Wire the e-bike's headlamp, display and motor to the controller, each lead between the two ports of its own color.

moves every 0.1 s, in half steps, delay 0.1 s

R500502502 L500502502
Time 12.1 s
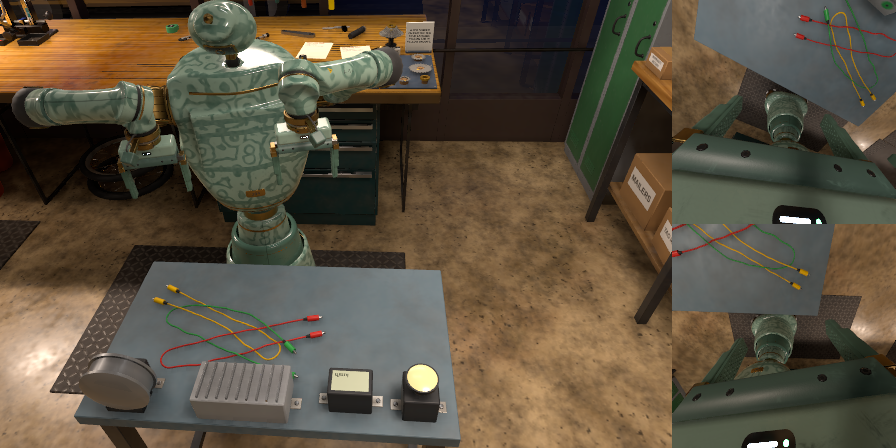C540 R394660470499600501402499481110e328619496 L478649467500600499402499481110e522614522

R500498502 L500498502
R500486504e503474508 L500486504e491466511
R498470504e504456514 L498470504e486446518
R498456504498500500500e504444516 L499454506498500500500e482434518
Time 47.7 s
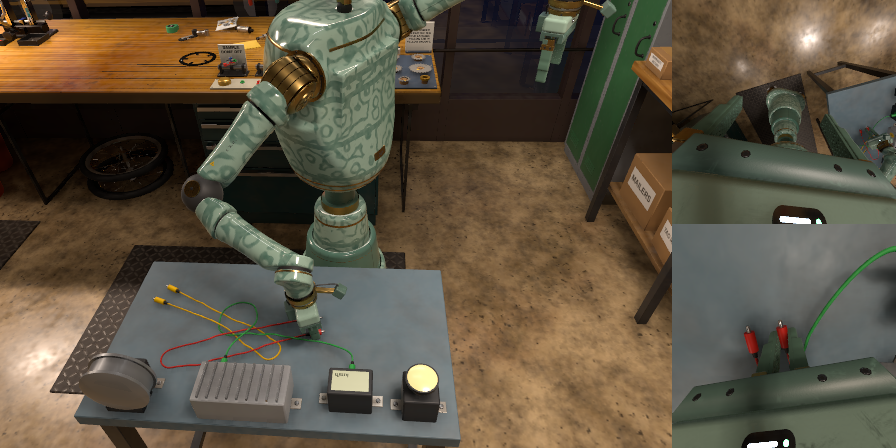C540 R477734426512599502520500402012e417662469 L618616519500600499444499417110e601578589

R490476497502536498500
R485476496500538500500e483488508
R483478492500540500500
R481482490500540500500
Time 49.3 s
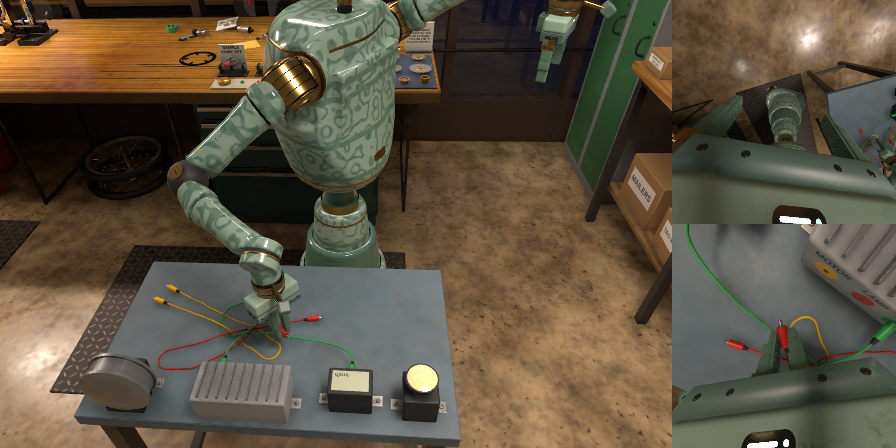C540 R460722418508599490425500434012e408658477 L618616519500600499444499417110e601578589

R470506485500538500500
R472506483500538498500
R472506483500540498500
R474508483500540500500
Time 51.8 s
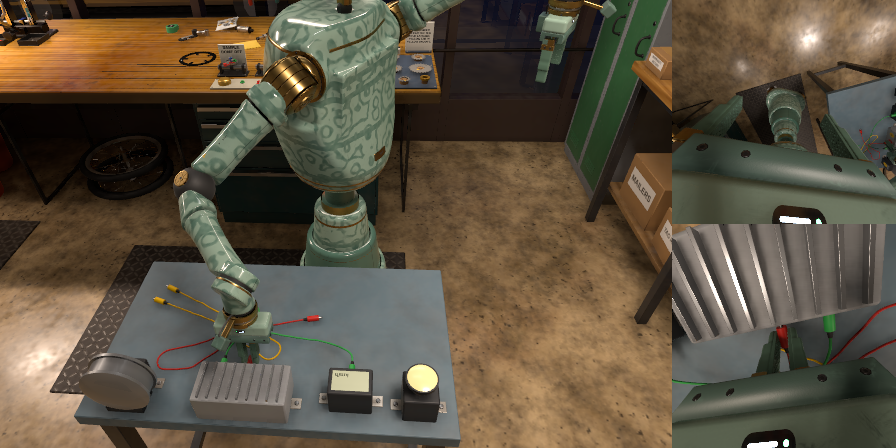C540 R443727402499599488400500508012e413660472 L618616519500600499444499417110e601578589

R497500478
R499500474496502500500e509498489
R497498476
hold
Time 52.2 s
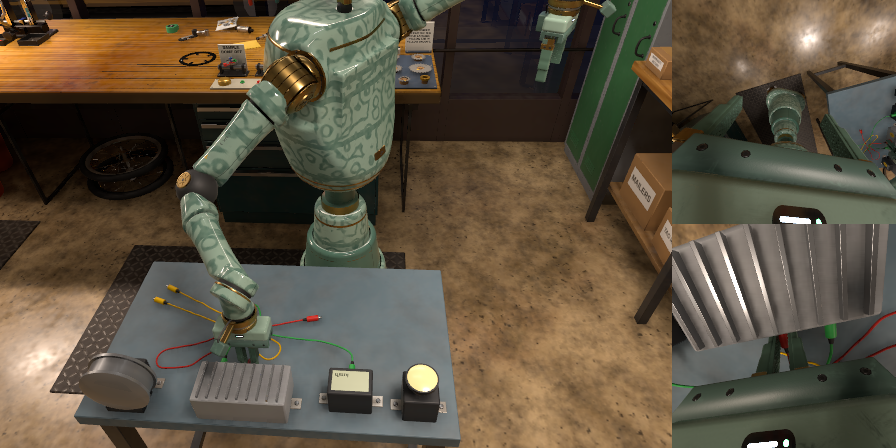C540 R443727400499599489400500508012e414660470 L618616520500600499444499417110e601578589

hold
hold
R499500490
R500502496
R500502500
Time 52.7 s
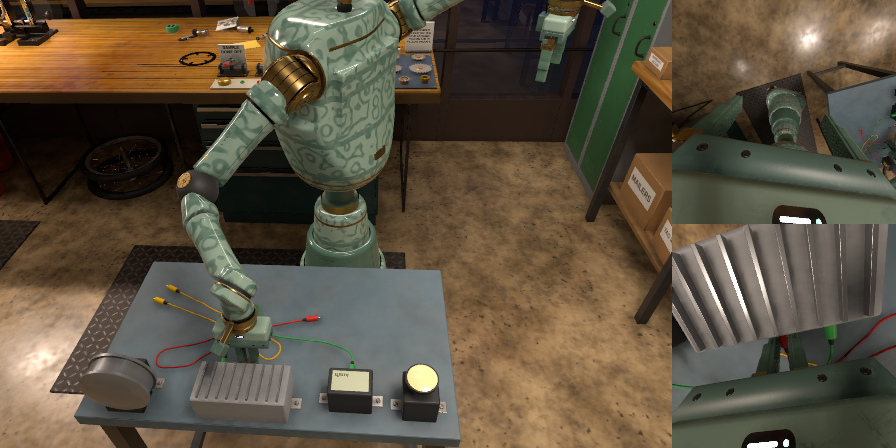C540 R443727400499599489400500508012e415660470 L618616520500600499444499417110e601578589

R500502502
hold
hold
R500502502500500500520
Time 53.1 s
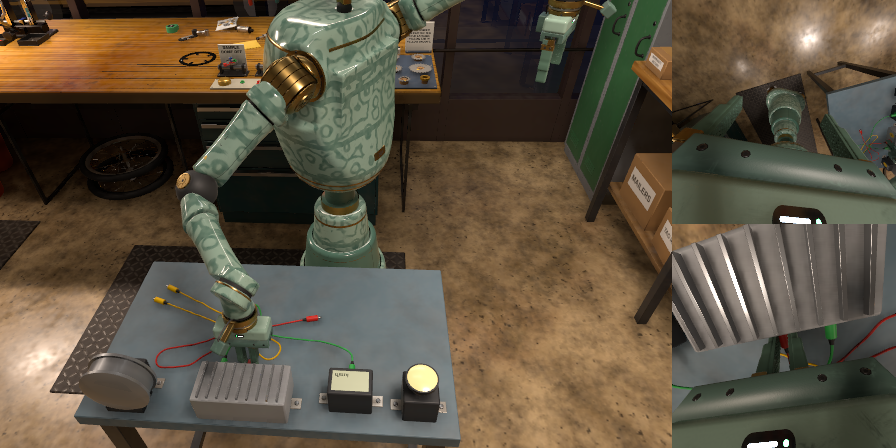C540 R443727400499599487400500508012e414660471 L618616519500600499444499417110e601578589

hold
hold
hold
R500502500
R503492508
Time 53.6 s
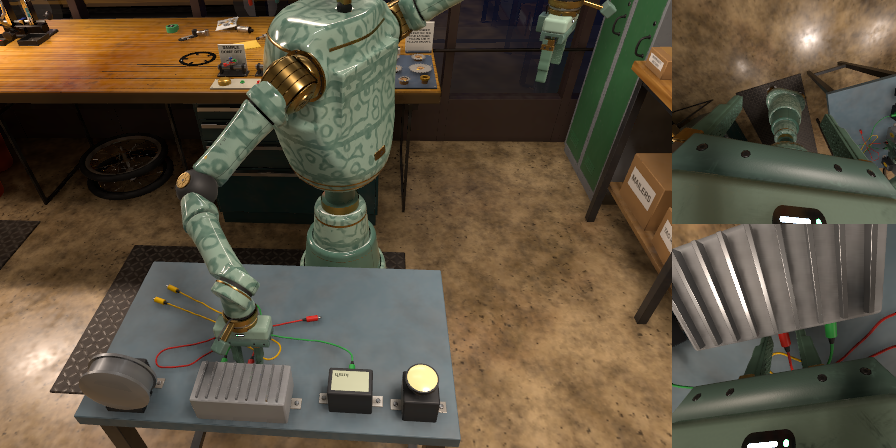C540 R443727400499599487400500508032e414660471 L618616519500600499444499417110e601578589

R506482517500498500500
R511482525500484500500
R515484524500470500500
R519488526500462502500
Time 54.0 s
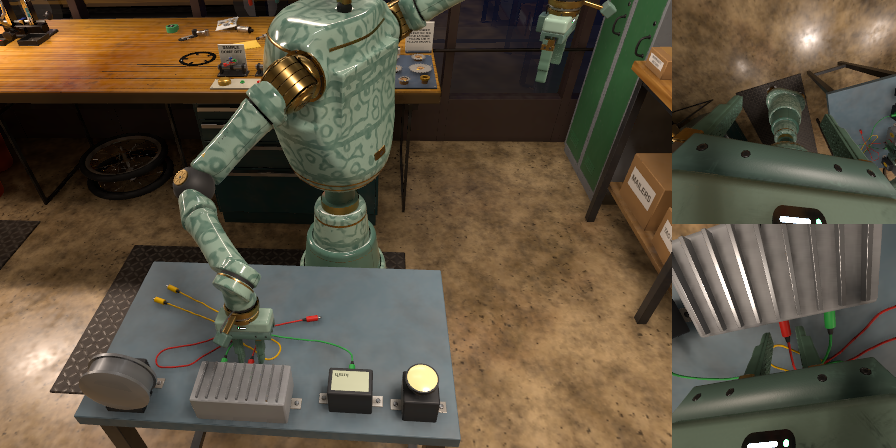C540 R444724403499599487400500507032e412659473 L618616519500600499444499417110e601578589

R519490526500460502500
R521492528500460500500
R521494528500460500500
R521496528500460500500
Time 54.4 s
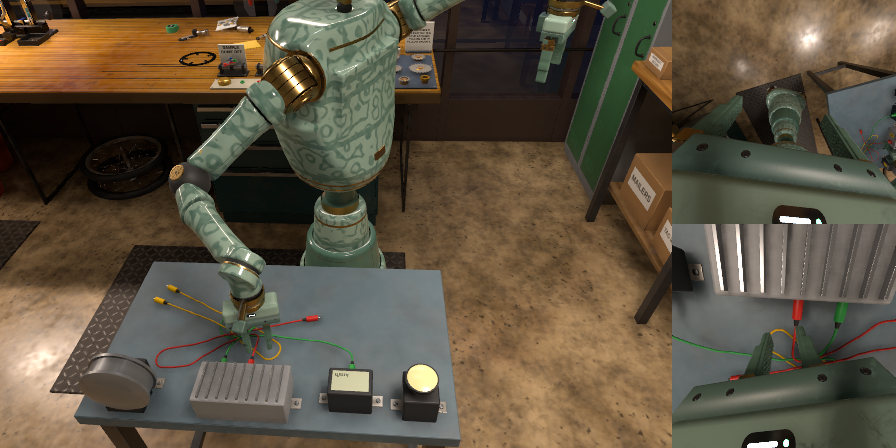C540 R449721409503599487403500477032e409658476 L618616519500600499444499417110e601578589

R523496528500460500500
R523498528500462500500
R523500528500462502500
R523500526500460502500
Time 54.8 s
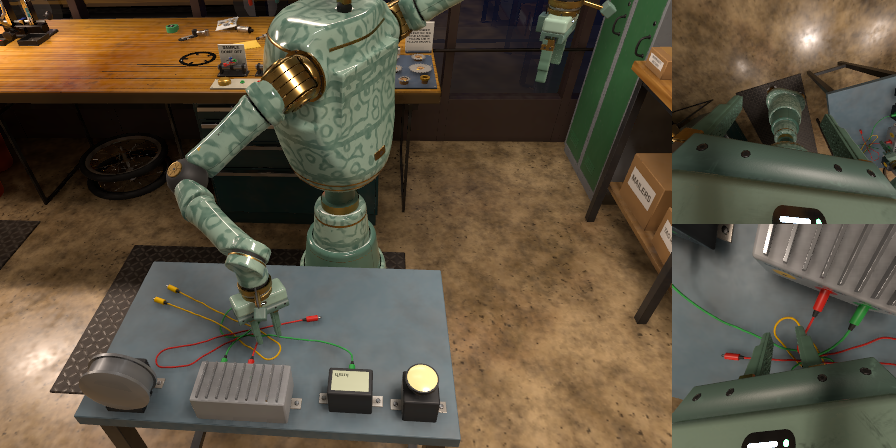C540 R453720414506599489412500453032e408657478 L618616519500600499444499417110e601578589

R523500526500460500500e494498505
R523502528500462500500
R525502527500462500500
R525502527500462500500
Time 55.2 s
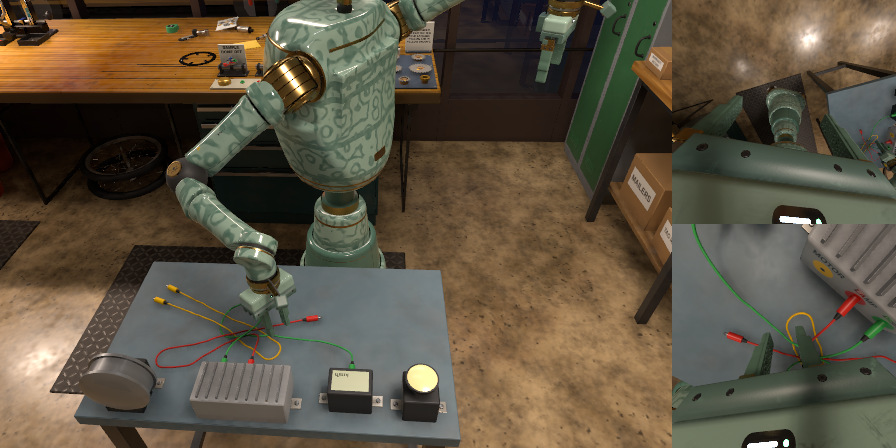C540 R458719420509599491431500428032e407658479 L618617519500600499444499417110e601578589

R523504526500462500500
R523506526500460500500
R525506525500460500500
R525506527500462500500
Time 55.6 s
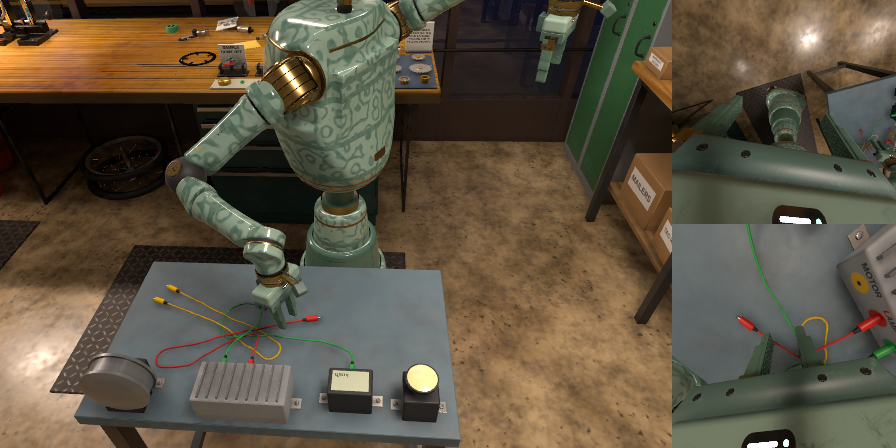C540 R463719425512599494454500411032e407657479 L618616519500600499444499417110e601578589

R523506528500462502500
R523506526500460502500e501496494
R523508526500462500500
R525512525500462500500
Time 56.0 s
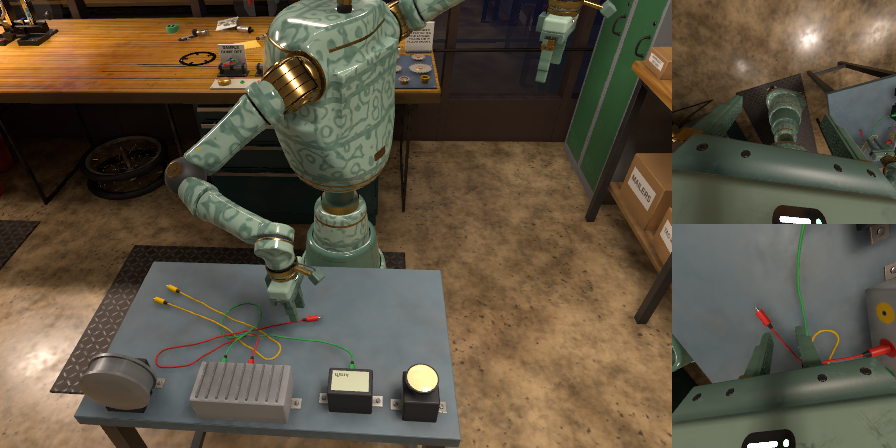C540 R468720431512599498481500402032e407657478 L618616519500600499444499417110e601578589

R523514526500462500500
R521518522500466500500
R516520518500472500500
R509516511500482500500
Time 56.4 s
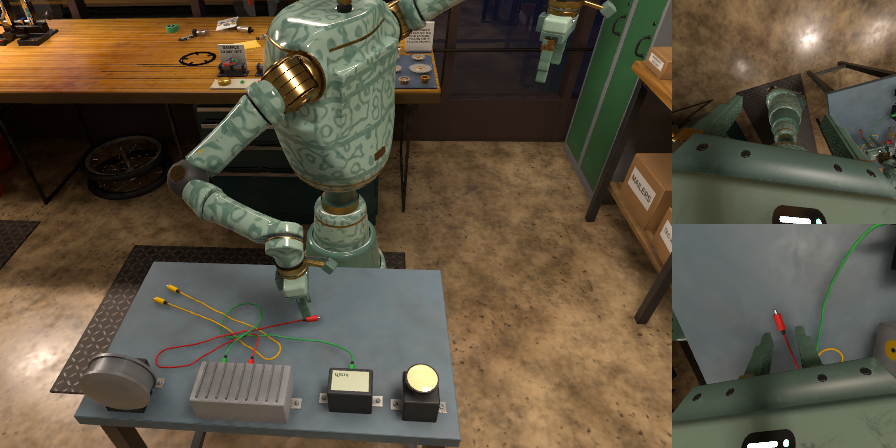C540 R473722436513599501508500400032e409658477 L618616519500600499444499417110e601578589

hold
hold
hold
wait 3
R502522500
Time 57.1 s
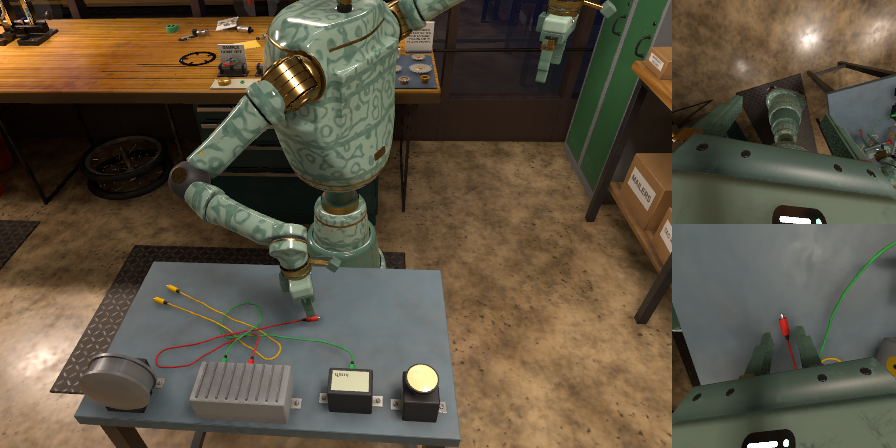C540 R474724437513599502515500401032e409658476 L618616519500600499444499417110e601578589

R502540500
R502546500e509522511
R500542500
R500534500
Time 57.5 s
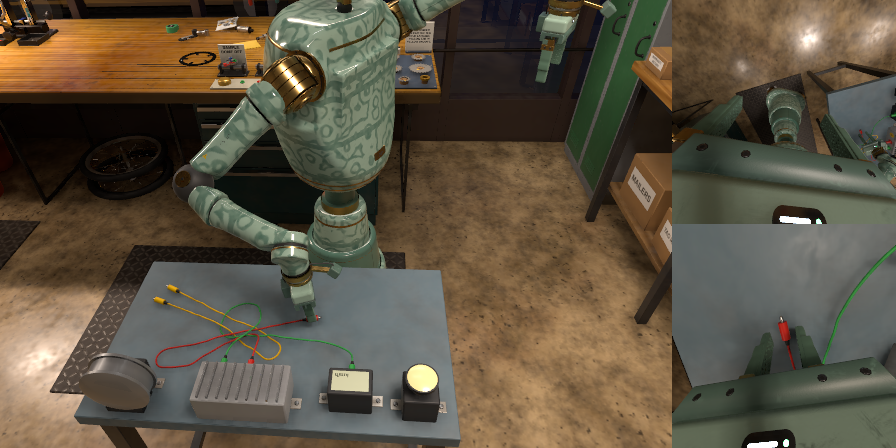C540 R475729437512599503516501401032e411662477 L618616519500600499444499417110e601578589

R500524498
R498514500
hold
hold
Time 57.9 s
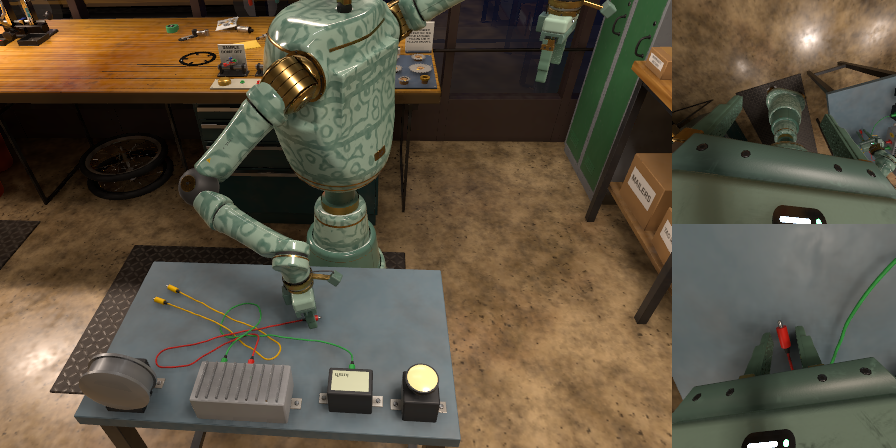C540 R475735437513599503516501401032e413664479 L618616519500600499444499417110e601578589

R500502500498500500468
hold
R500504500500500500500
hold
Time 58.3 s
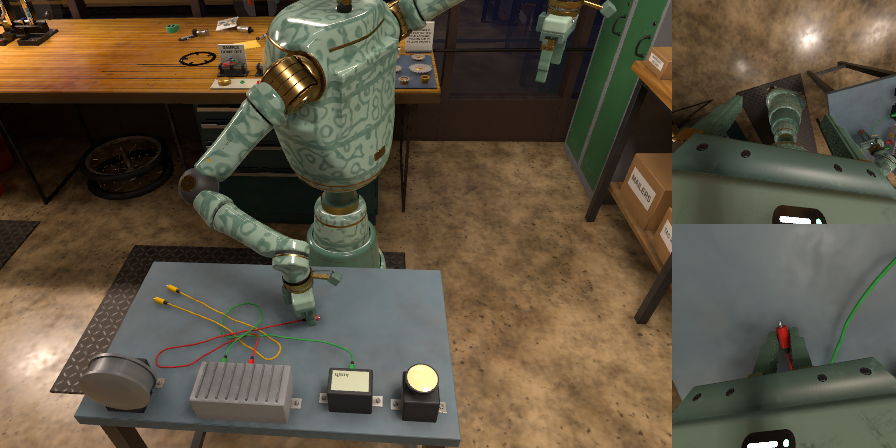C540 R475735437512599502516500401013e413664479 L618616519500600499444499417110e601578589

hold
hold
R506488497500508500500
R511472495500518500500
R525464489500528498500
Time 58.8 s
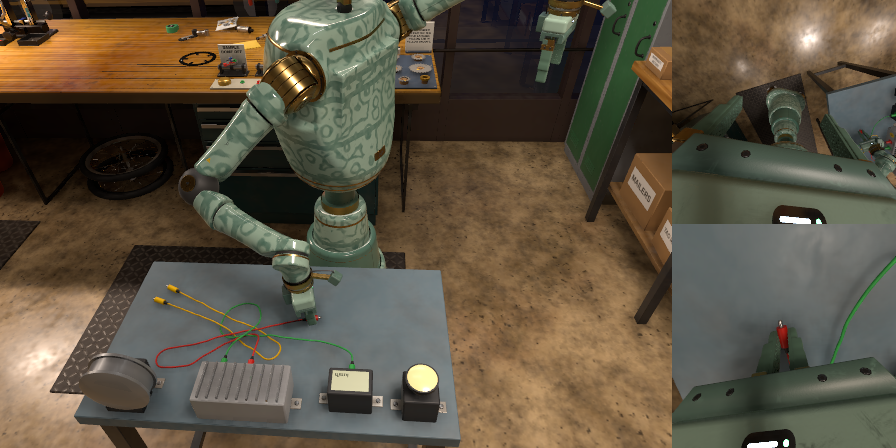C540 R475734437512599502514500401012e413664478 L618616519500600499444499417110e601578589

R532468484502534498500
R542474479502536498500
R546478477502538500500e526500461
R547484474500538500500
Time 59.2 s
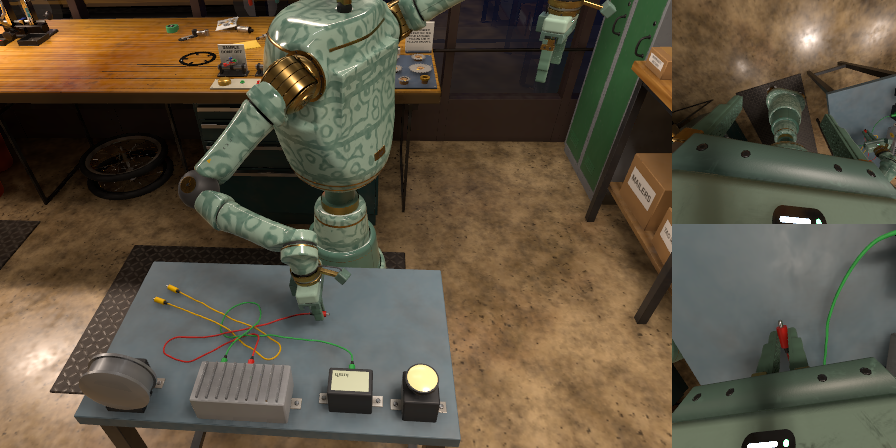C540 R481727434513599499491500400012e415663473 L618616519500600499444499417110e601578589

R547488474500538498500
R547490474500538498500
R547492474500538498500
R547494474500538498500
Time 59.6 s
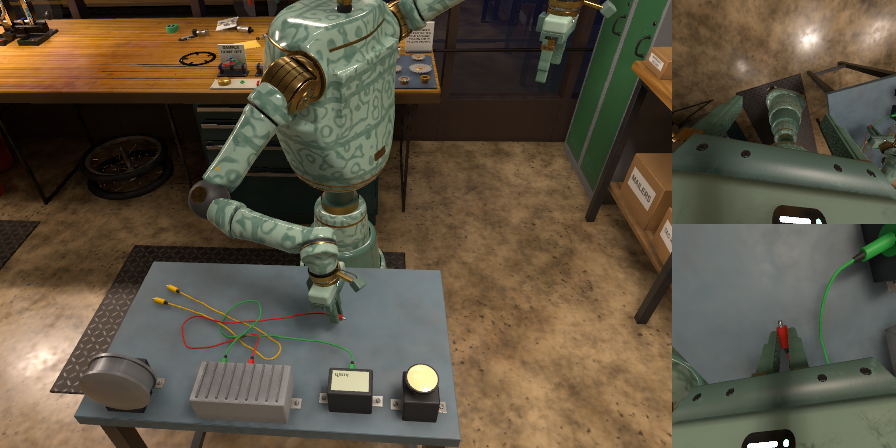C540 R490724429512599496467500405012e422665466 L618616519500600499444499417110e601578589

R547496474502538498500e545510471
R547496472502538498500e549512472
R547498474500538498500e551512474
R547500472500538500500e552510476
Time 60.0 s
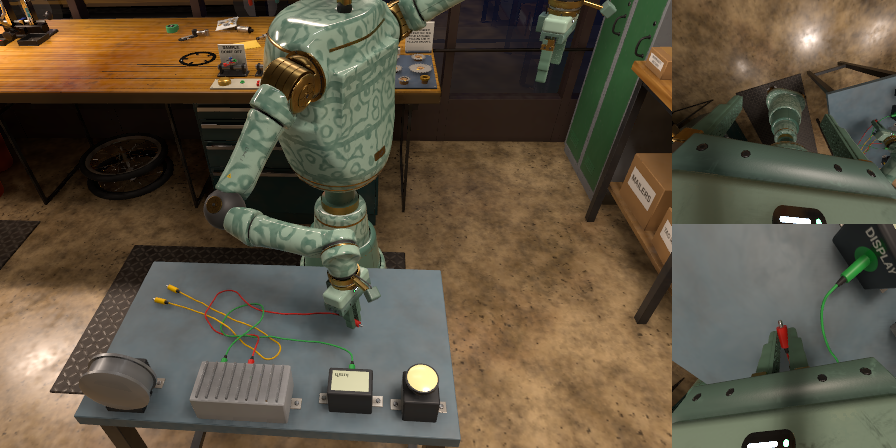C540 R502722423511599493440500420012e432668460 L618616519500600499444499417110e601578589

R547502472500538500500
R547502472500538498500
R545502473500538498500
R545504473502538498500
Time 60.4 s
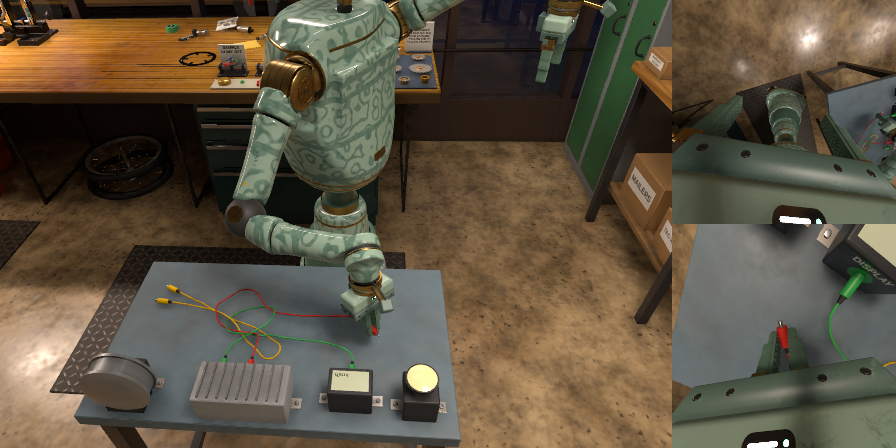C540 R512722417508599490421500439012e444671457 L618616519500600499444499417110e601578589

R547504470500538498500
R547506470500538498500
R545506471500538500500
R543508469500538500500
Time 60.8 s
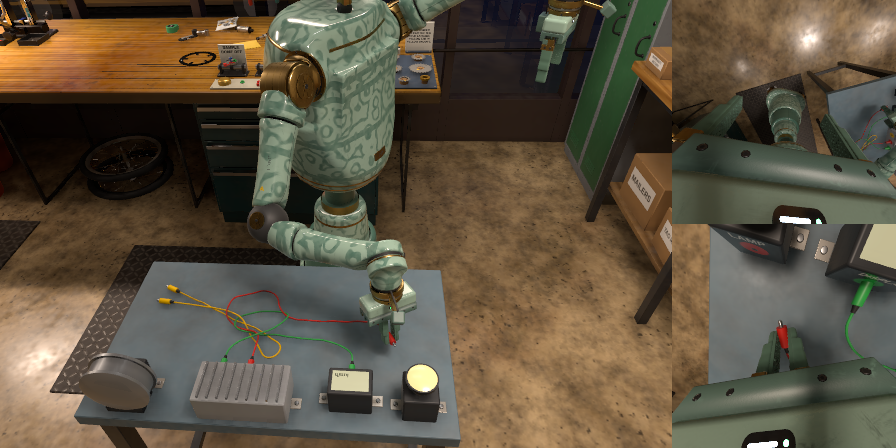C540 R522723411505599488407500463012e457673455 L618616519500600499444499417110e601578589

R543508469500538498500
R542512467500538498500
R540514467500536498500
R531516470500532498500
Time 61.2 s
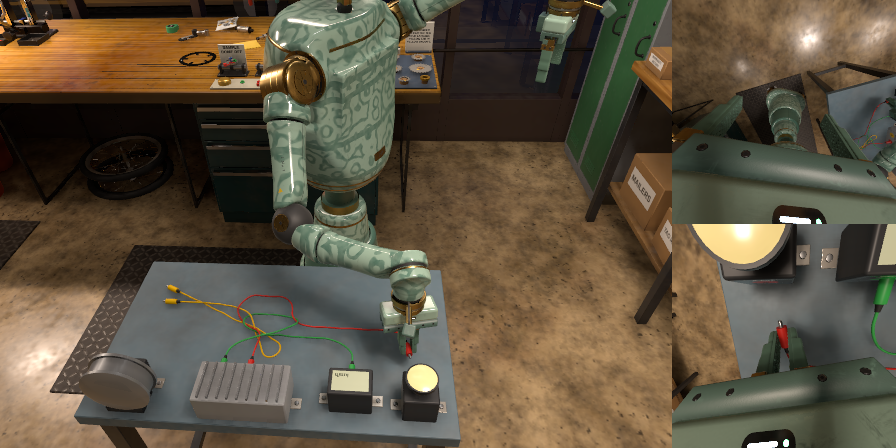C540 R531724405501599488401500489012e470673453 L618616519500600499444499417110e601578589

R519514474500526498500
R506510483500516500500
hold
hold
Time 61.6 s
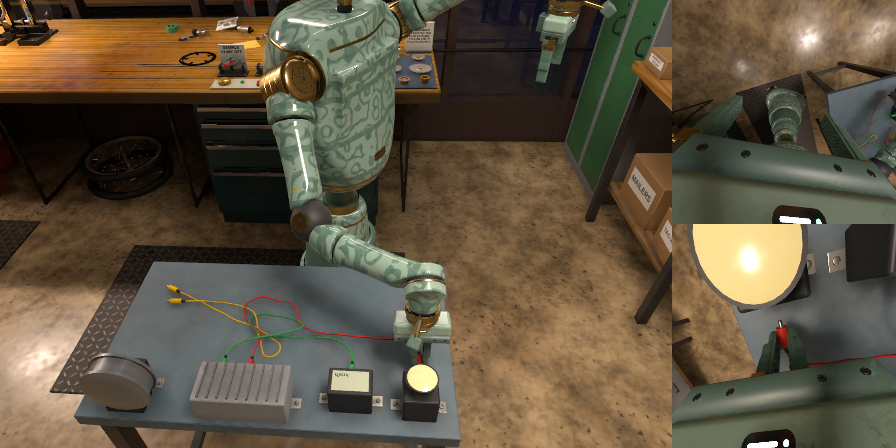C540 R535726400499599488400500508012e479671452 L618616519500600499444499417110e601578589

R500502500
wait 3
R499500492
R496498484
R496500480
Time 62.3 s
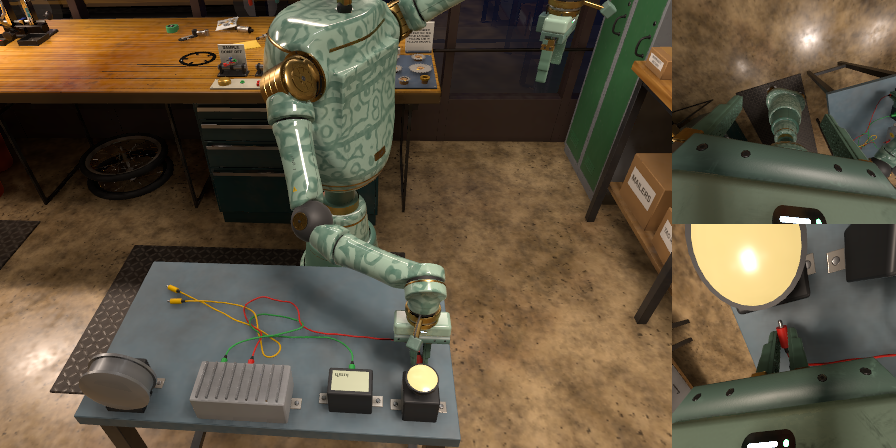C540 R535726399499599487400500508012e480670452 L618616519500600499444499417110e601578589

R498504482
R498506482
R498506482
R498504482
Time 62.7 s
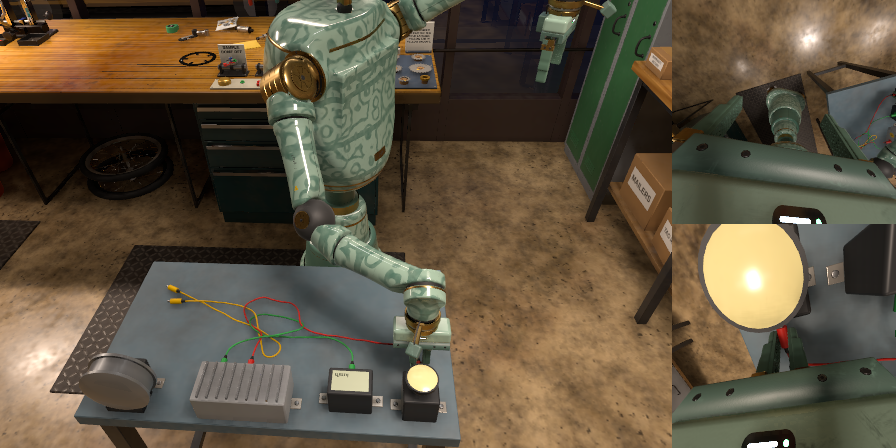C540 R534726395499599488400500508012e481669451 L618616519500600499444499417110e601578589

R498504482
R499502478
R499502474
hold
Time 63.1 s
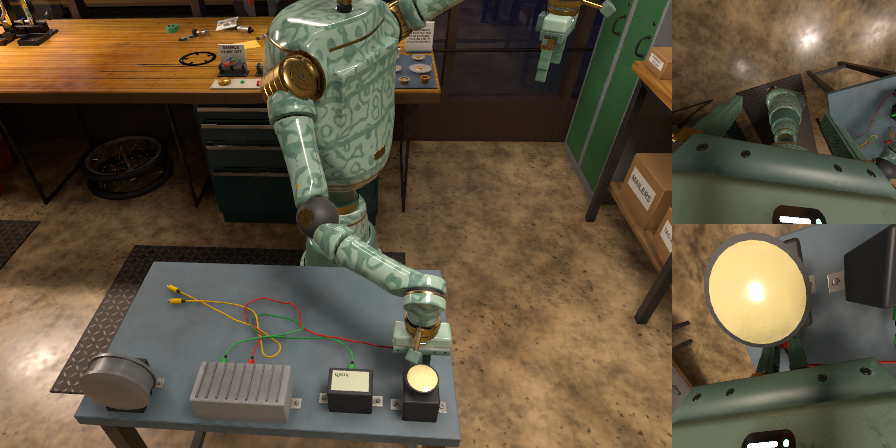C540 R534727393499599489400500508012e483666449 L618616520500600499444499417110e601578589

hold
hold
R501502490
R499502494
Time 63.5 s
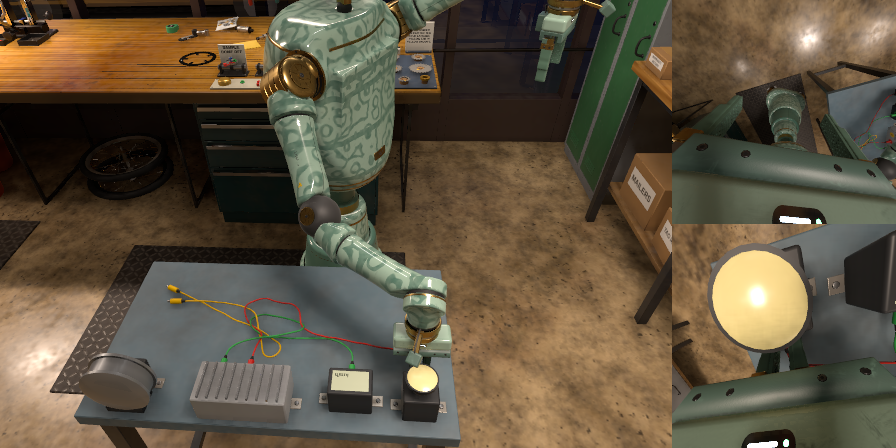C540 R534727392499599489400500508012e484666449 L618616520500600499444499417110e601578589

R500502498
R500502500
hold
hold
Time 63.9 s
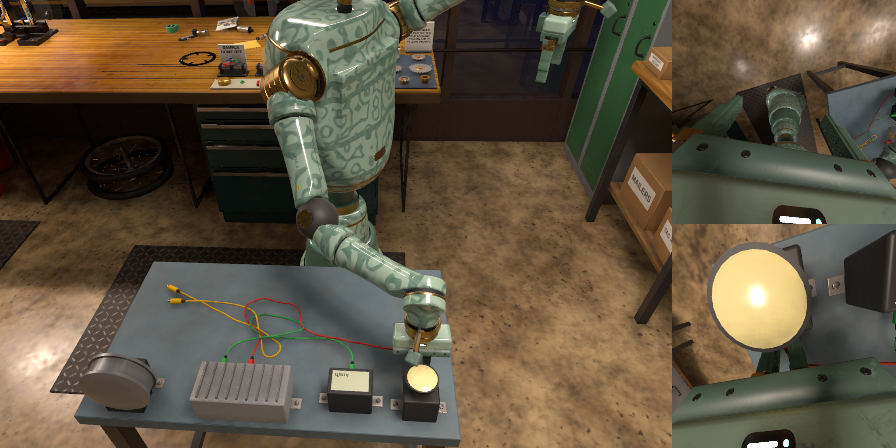C540 R534727392499599488400500508012e483667449 L618616519500600499444499417110e601578589

R500502500500500500520
hold
hold
R500502500
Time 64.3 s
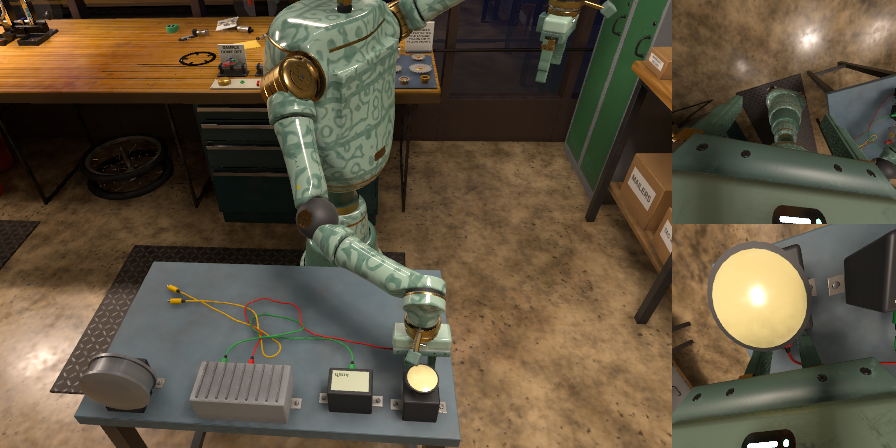C540 R534727392499599488400500508032e483667449 L618616519500600499444499417110e601578589

R498500502
R489492509
R476484519498502500500
R453480530500512500500
R430482538500524500493
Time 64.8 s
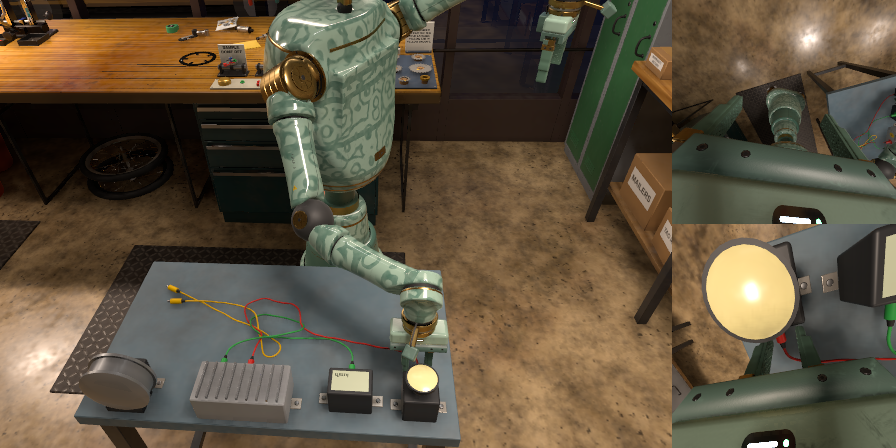C540 R533725394499599488400500508032e479669450 L618617519500600499444499417110e601578589

R410486543500528500500
R399488546500530500500
R395492546502530500500
R393494547502530500500
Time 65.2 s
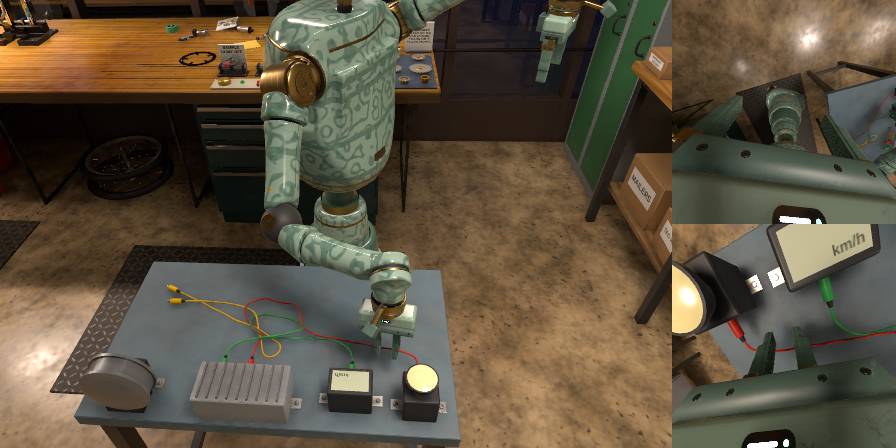C540 R515721403497599487404501526025e459674455 L618616519500600499444499417110e601578589

R394496544502530500500e401492532
R392498545502530502500e404488537
R392500545502530502500e408484543
R392502545502530502500e411482549
